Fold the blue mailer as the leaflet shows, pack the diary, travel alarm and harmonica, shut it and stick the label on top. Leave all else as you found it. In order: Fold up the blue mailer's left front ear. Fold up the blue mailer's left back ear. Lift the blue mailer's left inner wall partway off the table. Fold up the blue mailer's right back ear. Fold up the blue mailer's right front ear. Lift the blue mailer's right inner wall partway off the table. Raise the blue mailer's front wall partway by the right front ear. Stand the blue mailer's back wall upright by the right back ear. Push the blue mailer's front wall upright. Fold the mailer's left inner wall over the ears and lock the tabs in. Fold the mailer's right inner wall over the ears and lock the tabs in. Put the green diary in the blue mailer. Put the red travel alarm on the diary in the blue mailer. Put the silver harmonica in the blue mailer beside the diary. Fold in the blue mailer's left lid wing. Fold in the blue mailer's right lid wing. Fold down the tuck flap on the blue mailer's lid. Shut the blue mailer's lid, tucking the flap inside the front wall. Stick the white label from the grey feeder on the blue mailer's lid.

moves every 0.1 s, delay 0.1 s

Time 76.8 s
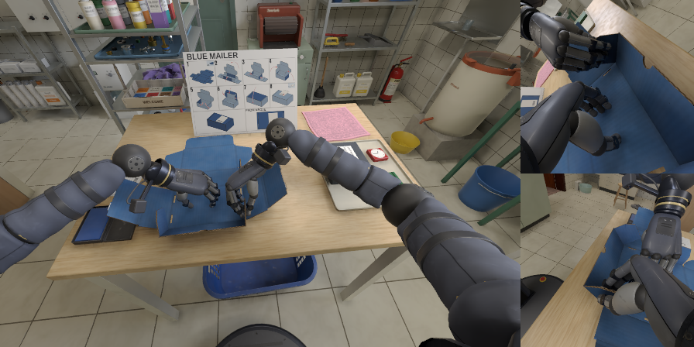C548 R487619326506589454401499486000t516539625i521553625m504552625r487551622l472550609e571591311 L454628338500599510401502486046t515484624i521423625m504422625r488422622l472420609e378586274

R498502510489500498500 Lt501498501i501497501
R498501506
hold
Rt499519492i499495498l501499499
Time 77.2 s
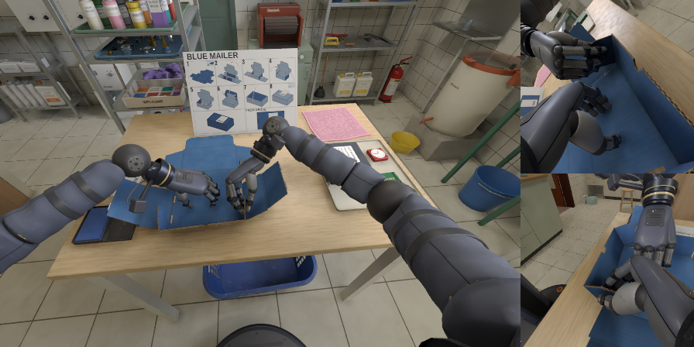C548 R487619329508580440401500485000t516539625i521553625m504552625r487551622l472550609e565590313 L454628338500599510401502486045t515483624i521423626m504422625r488422622l472420609e379586274

Li501497500
Rt499515495i499496499m500497499r501497499
Rt500505499i500499500m500499500r500499500l500500501
Rt500499500i501501500m500501500r500501500l500501501 Lt501500500
Rt500498500i501502500m500502500r500502500l500502500
